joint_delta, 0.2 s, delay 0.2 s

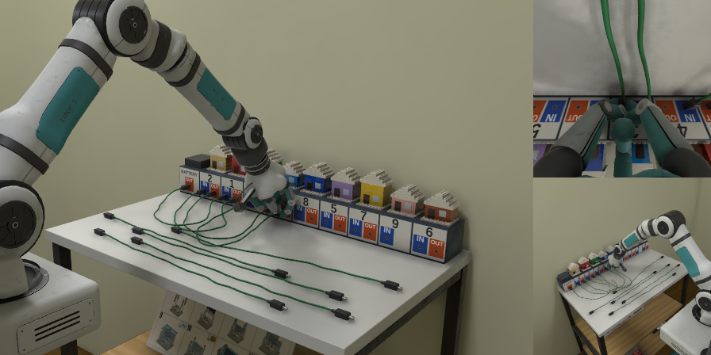R joints -2 36 94 -3 17 -31, 773 21 31, 55 0 -84, 67 59 45, 16, tips 0 13 125, -14 9 108, 10 4 141, 15 -19 82, -7 -10 142. Torso joints 541. Base. Camera -357 -831 504, 76 60 -27, 62 -78 2

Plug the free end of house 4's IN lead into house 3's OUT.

R501511484501502499506t500514474i493498486m482490487r497502511l515513487 B500500500
